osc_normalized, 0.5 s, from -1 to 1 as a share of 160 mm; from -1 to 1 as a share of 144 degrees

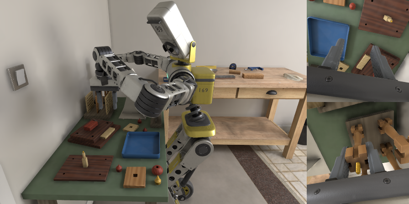R 581 -426 156, 0 -1 -100, 100 0 0, 29. L 371 289 307, 0 1 -100, 100 -2 0, 48. Base. Camera 169 1018 633, 2 -92 -39, -100 -2 0

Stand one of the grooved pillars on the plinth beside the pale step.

[-0.011, 0.018, 0.204, 0.000, 0.000, 0.000, 1.00, 0.000, 0.000, 0.000, 0.000, 0.000, 0.000, 0.13, 0.000, 0.000, 0.000]
